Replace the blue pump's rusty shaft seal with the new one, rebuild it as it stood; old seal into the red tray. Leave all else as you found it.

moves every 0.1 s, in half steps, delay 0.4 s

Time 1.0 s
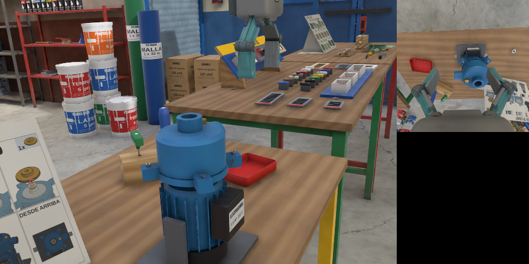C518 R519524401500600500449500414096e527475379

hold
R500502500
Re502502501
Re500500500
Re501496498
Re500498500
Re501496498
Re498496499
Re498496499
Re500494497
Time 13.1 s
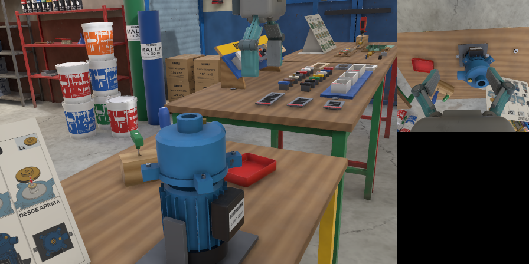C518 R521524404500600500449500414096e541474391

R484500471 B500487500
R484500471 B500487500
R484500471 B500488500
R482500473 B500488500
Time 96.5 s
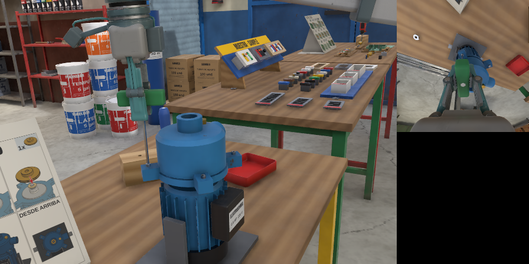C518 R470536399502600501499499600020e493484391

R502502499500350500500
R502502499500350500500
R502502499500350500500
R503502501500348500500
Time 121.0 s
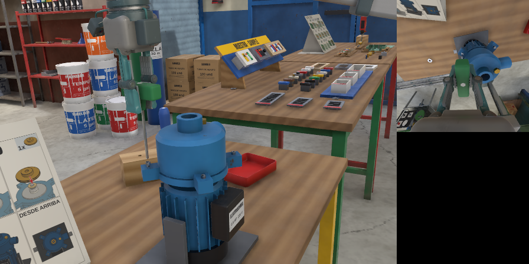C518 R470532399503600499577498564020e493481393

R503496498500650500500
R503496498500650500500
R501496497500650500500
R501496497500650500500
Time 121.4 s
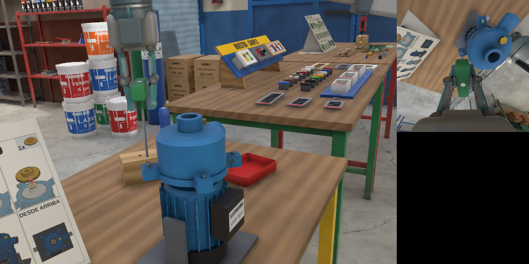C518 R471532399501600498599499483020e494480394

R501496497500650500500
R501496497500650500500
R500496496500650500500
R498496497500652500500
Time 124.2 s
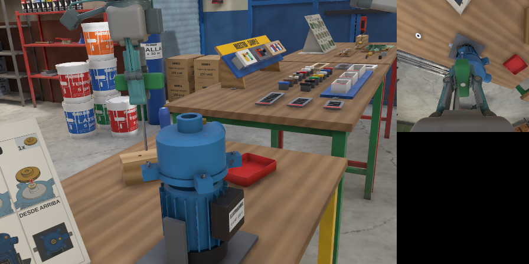C518 R470530399502600501500499600020e493479391

R500510500
R500512500
hold
R500506500
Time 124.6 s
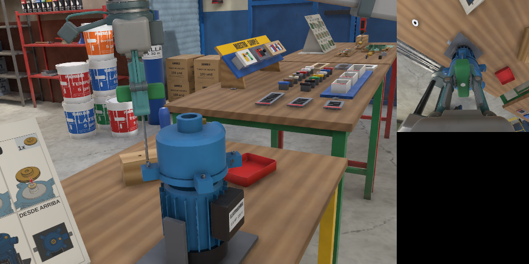C518 R470534398502600502479499598020e493482391

hold
hold
R500506500500468500500
R502508499500432500500
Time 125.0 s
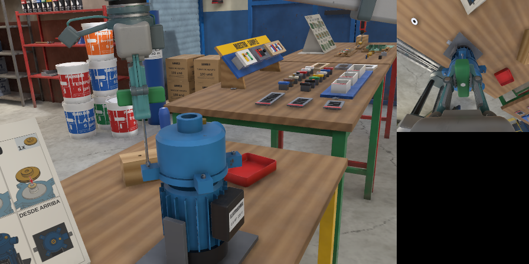C518 R470535398502600502479499598020e493483391

R501508497500396500500
R501510497500376500500
R501508497499364498500
R502508499499358498500
R502508499499356498500
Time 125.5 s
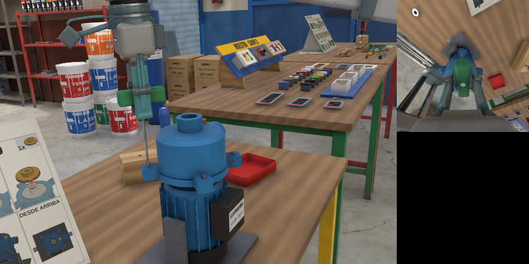C518 R470535398501600503450498586020e493483391

R502508499500356500500
R502510499500356500500
R503510501500356500500
R501510502500356500500
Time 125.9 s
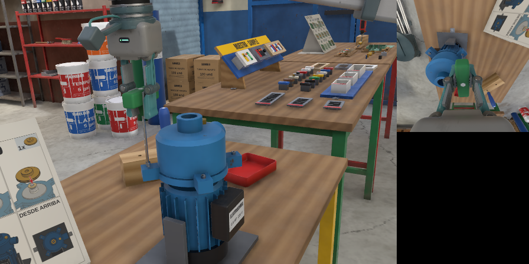C518 R471535398499600503403499523020e495483390

R501508502500356500500
R501510502502356499500
R499510503502356499500
R499510503499356498500
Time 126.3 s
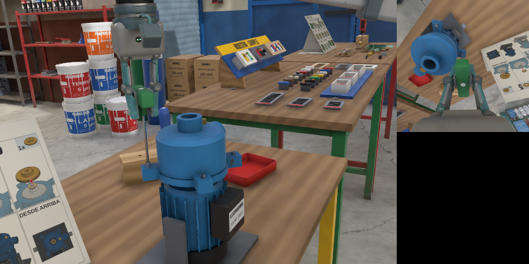C518 R471535398497600501418498443020e496483391

R499510503499356498500
R499510503499356498500
R498510501500356500500
R497510502500356500500
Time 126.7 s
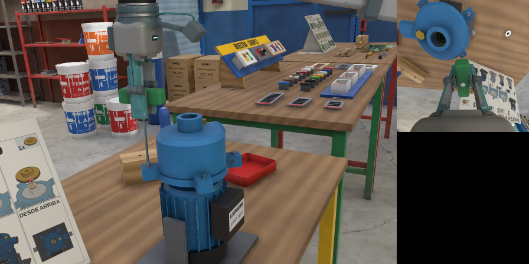C518 R471535398497600499487499401020e497483392

R497510502500356500500
R497510502500356500500
R497510502500356500500
R497510499500356500500
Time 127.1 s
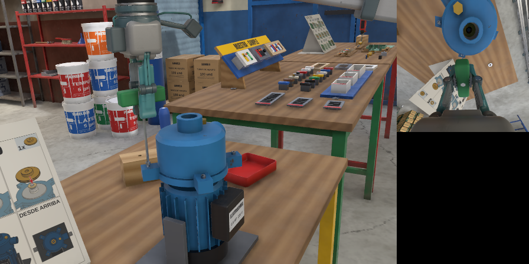C518 R471535399499600498565499424020e495483394

R497510499500356500500
R497510499500356500500
R497508499500358500500
R497508499500370500500
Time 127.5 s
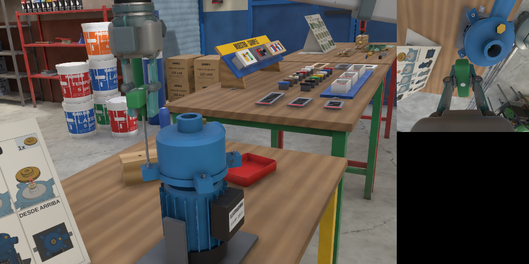C518 R471535399501600497600499497020e494483394

R497508499500388500500
R499500498500426500500
R499490498500460500500
R500484500
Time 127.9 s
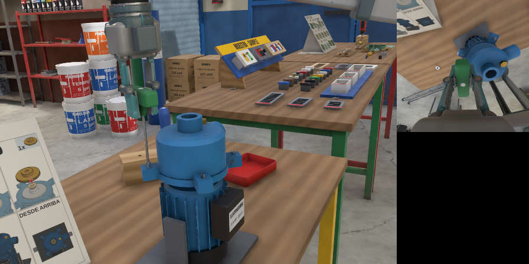C518 R471535399502600499570499571020e493483393

R500480500
hold
hold
hold
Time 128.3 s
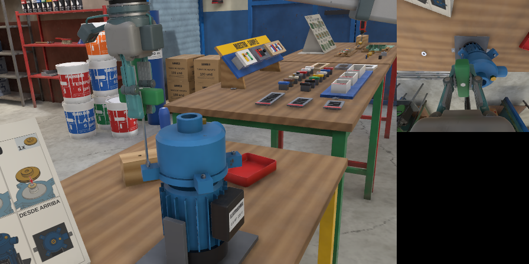C518 R470534399503600500544499590020e493482392

hold
R500494500
R500490500500506500500
R502490496500528500500
R507494491500558500500
R510496485500592500500
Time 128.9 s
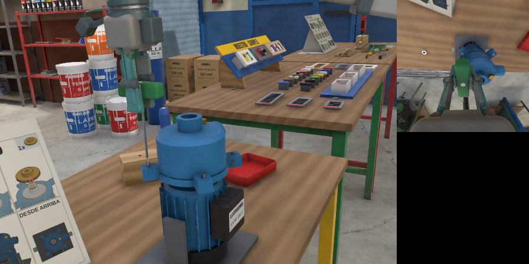C518 R470532399502600500543499590020e493480392

R514496480500618500500
R515496477499632498500
R514496476499638498500
R514496476500640500500
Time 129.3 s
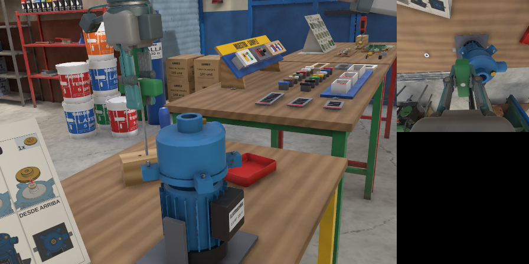C518 R471531398502600500561499579020e493479392

R515496475500642500500
R515496475500642500500
R514496473500642500500
R513496474500642500500
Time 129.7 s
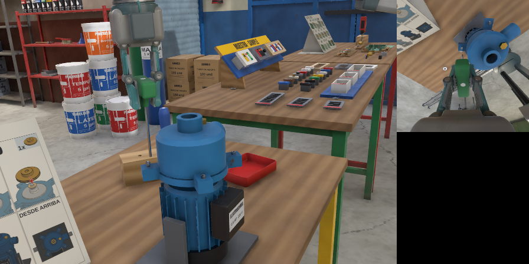C518 R473530394502600498599499515020e496479389

R513496474500642500500
R514496476500642500500
R514496476500642500500
R516496479500642500500
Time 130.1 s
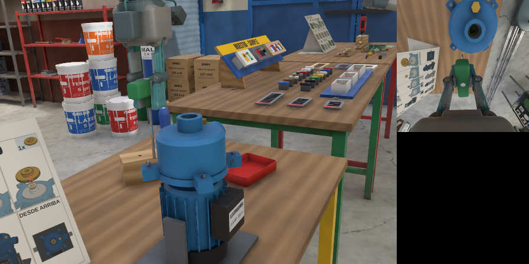C518 R476530390499600498578499437020e500478385

R518496483500642500500
R520498491500642500500
R522500494498642501500
R524502497498642501500
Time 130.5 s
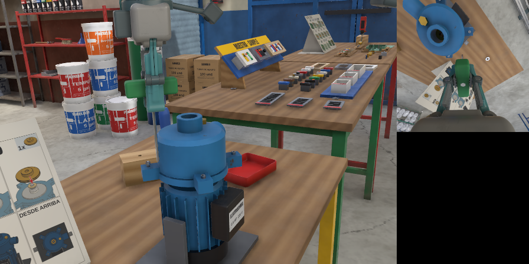C518 R478529386498600499506499400020e503478380

R525502499500642500500
R525502499500642500500
R524500502500642500500
R524500502500642500500
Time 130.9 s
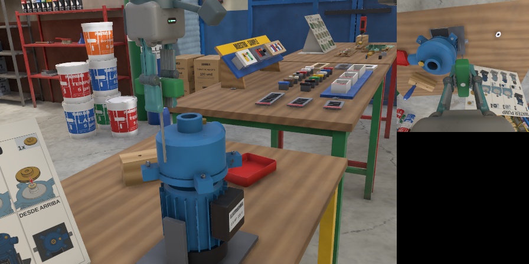C518 R481529384497600501430499429020e507478378

R525500504500642500500
R524502502500642500500
R525502504500642500500
R525502504500642500500
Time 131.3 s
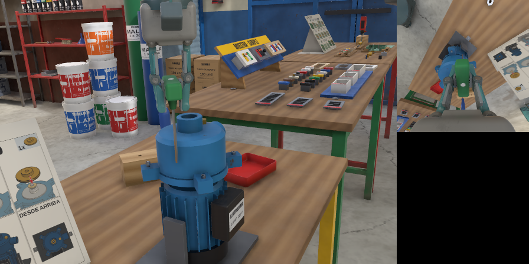C518 R486529384499600502400499504020e510478377

R525502504500638500500
R522502501500618500500
R517500501500594500500
R510500501500558500500
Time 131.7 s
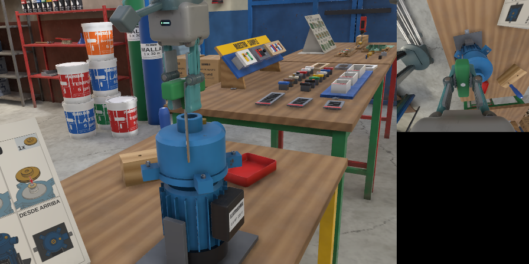C518 R490529384501600503436499577020e513479378

R505500501500530500500
hold
hold
hold
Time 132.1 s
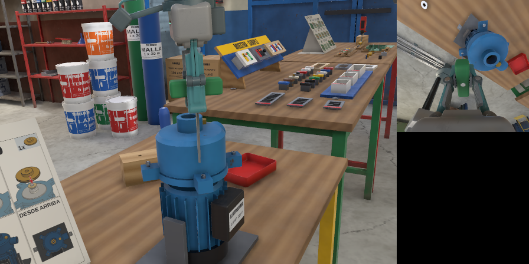C518 R493530385502600501497499600020e516479379

hold
R500518500
R500534500
R500534500
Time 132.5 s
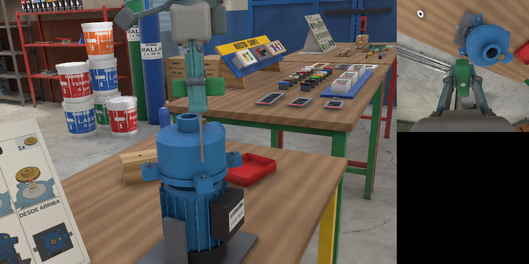C518 R494530385502600501505499600020e516479379

R500522500
R500514500
R500512500
R500510500
hold
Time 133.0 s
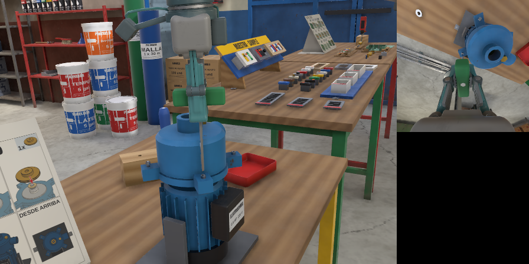C518 R494534385502600501505499600020e516483379

hold
R500506500500466500500
R499508498500430500500
R499508498500392500500
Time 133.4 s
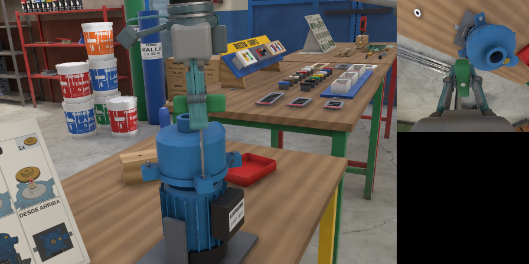C518 R494536385502600501505499600020e516484379

R499508498500368500500
R501508497500354500500
R501508497500350500500
R502508499500348500500
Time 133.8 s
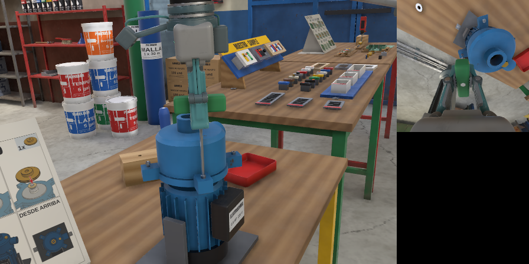C518 R494536385502600502481499598020e516484378

R502508499500348500500
R502508499500348500500
R500508500502348499500
R501508502502348499500
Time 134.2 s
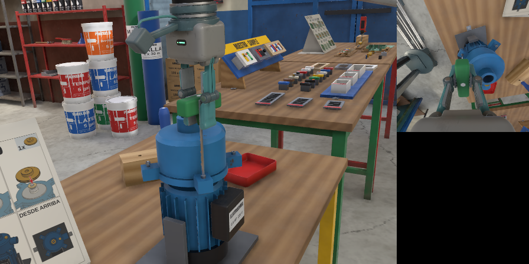C518 R494536384500600503415498552020e518484377

R501508502500348500500
R501508502500348500500
R501508502500348500500
R499508503500348500500
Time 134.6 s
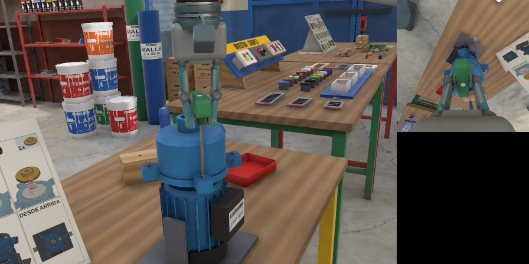C518 R494536384498600502406499467020e519484378

R499508503500348500500
R499508503500348500500
R499506503500350500500
R497506502500350500500
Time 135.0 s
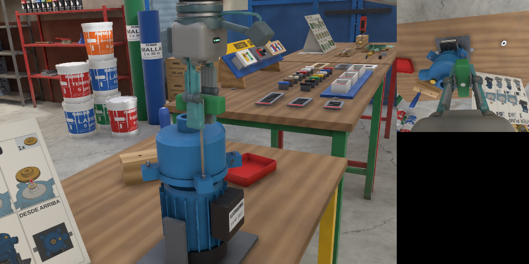C518 R495536384497600500466499406020e520484379

R497506502500348500500
R497506502500348500500
R497504502500348500500
R497504499500348500500
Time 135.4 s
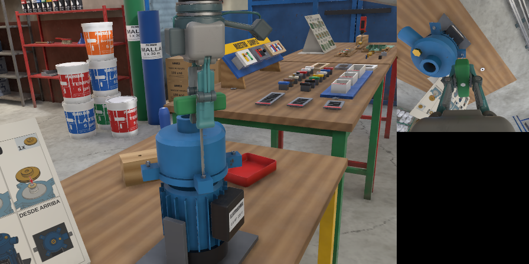C518 R495536385498600498550499414020e519484381

R497504499498348501500
R497504499498348501500
R497502499498350501500
R497502499500362500500
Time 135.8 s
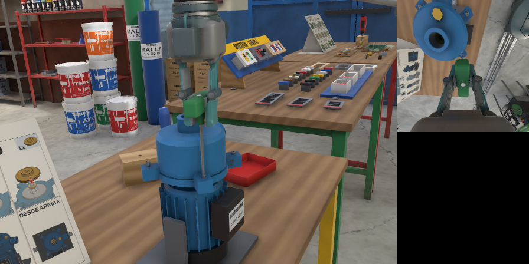C518 R494536385501600498599499484020e517484381

R499502498500382500500
R499492498500422500500
R500484500500466500500
R500484500500526500500
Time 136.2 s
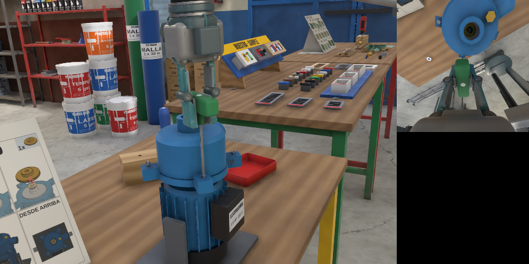C518 R494536385503600499575499566020e516484380

R501490502500574500500
R501496502500614500500
R501498502500634500500
R503498501500644500500
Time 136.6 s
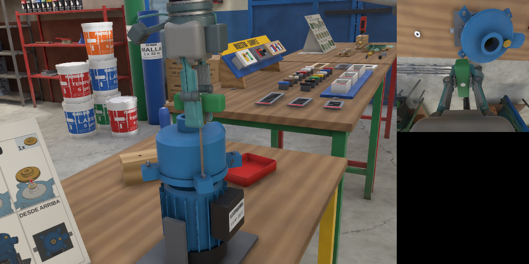C518 R494534385503600500543498590020e516483379

R503500501500648500500
R503500501500650500500
R502500499500650500500
R502500499500650500500
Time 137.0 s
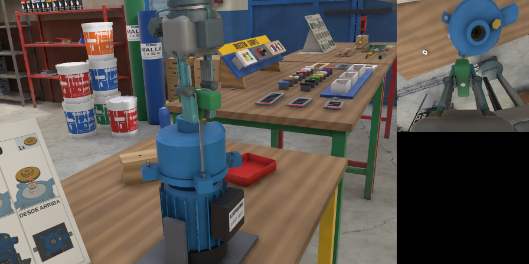C518 R494533385502600499589498546020e516482381

R502500499500650500500
R502500499500650500500
R501498497500650500500
R501498497500652500500
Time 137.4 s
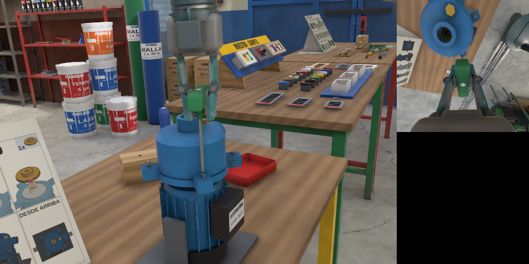C518 R494533385500600497592499461020e518482381

R501498497500652500500
R501500497500650500500
R499500498500650500500
R499500498500650500500
